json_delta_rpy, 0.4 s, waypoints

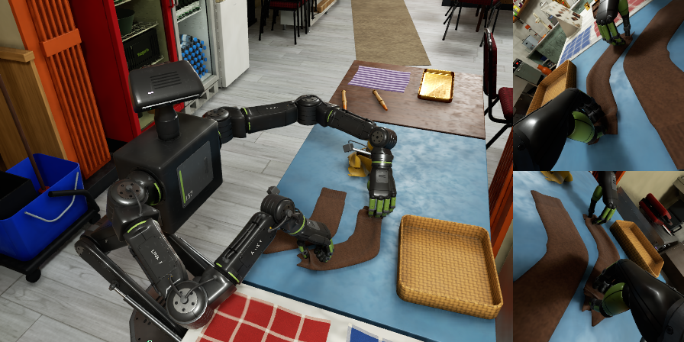R 472 -11 816, 0 0 -100, 74 67 1, 17, tips 15 28 125, 21 60 126, 4 61 126, -12 62 122, -28 64 110. L 573 232 816, 0 -1 -100, -34 94 -1, 11, tips 15 -34 125, 21 -61 125, 4 -59 125, -12 -60 122, -28 -62 109. Base. Camera 725 -786 1661, -39 72 -58, 89 46 -3

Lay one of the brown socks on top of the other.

{"right": {"position": {"x": 4.4, "y": 3.7, "z": -4.0}, "rotation": {"roll": 0.1, "pitch": 0.0, "yaw": 0.0}, "grip": 0.00, "thumb": {"thumb_x": 0.5, "thumb_y": 9.8, "thumb_z": -0.5}, "index": {"index_x": 0.0, "index_y": -10.5, "index_z": -0.3}, "middle": {"middle_x": 0.0, "middle_y": -8.7, "middle_z": 0.1}, "ring": {"ring_x": 0.0, "ring_y": -9.5, "ring_z": 0.1}, "little": {"little_x": 0.9, "little_y": -9.7, "little_z": 0.0}}, "left": {"position": {"x": 1.3, "y": -3.5, "z": -4.2}, "rotation": {"roll": 0.1, "pitch": 0.2, "yaw": 0.0}, "grip": 0.00, "thumb": {"thumb_x": 0.1, "thumb_y": -7.7, "thumb_z": 0.1}, "index": {"index_x": 0.0, "index_y": 8.0, "index_z": 0.1}, "middle": {"middle_x": 0.0, "middle_y": 8.0, "middle_z": 0.0}, "ring": {"ring_x": 0.0, "ring_y": 8.0, "ring_z": 0.1}, "little": {"little_x": -0.1, "little_y": 9.7, "little_z": 0.0}}, "base": {"forward": 0.0, "left": 0.3, "turn_left": 0.0}}
